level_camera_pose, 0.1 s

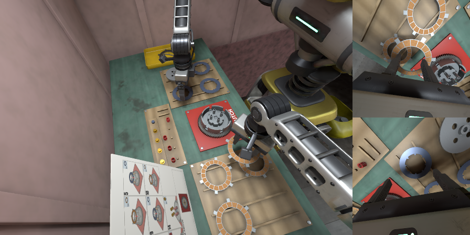R -12 533 503, 1 100 0, 18 0 98, 110. L 175 513 205, 0 100 0, -69 0 72, 53. Base. Camera 599, -8 84 54, 100 9 0
R497633376501600500518500598110 L544628301500600500431500572053 B500500500

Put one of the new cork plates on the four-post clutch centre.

R494637380501600500514500599110 L538626313500600500425500566058
